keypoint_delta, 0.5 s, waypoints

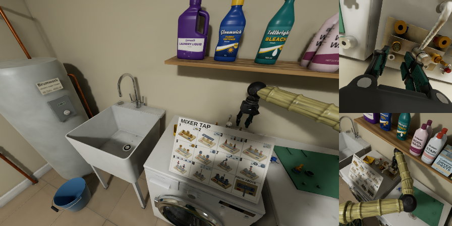R 480 487 610, 0 100 0, -93 0 36, 40. Base. Camera 1477, 0 56 83, 100 0 0

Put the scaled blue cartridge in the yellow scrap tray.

R500527500 B500500500
